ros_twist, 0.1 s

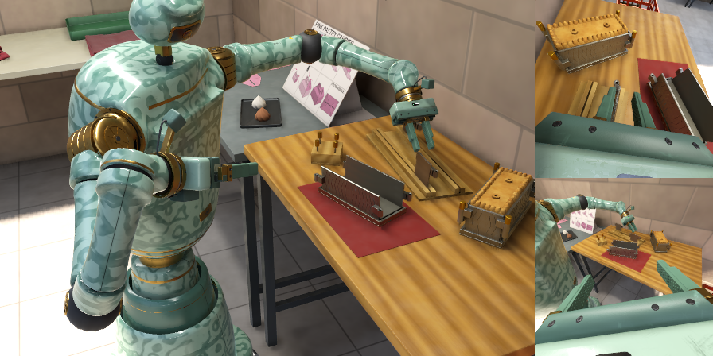R 376 -278 333, 23 91 -35, 96 -16 22, 110. L 624 329 128, 44 -61 -66, -81 -58 -1, 29. Base. Camera 797 -1020 799, -36 79 -50, 92 40 -4

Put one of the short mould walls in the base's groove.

right_twist: {linear: {x: 0.000, y: 0.000, z: 0.000}, angular: {x: 0.00, y: 0.00, z: 0.00}}
right_gripper: {position: 0.110}
left_twist: {linear: {x: 0.006, y: 0.011, z: -0.002}, angular: {x: 0.00, y: 0.00, z: 0.00}}
left_gripper: {position: 0.029}
cmd_vel: {linear: {x: 0.000, y: 0.000}, angular: {z: 0.00}}
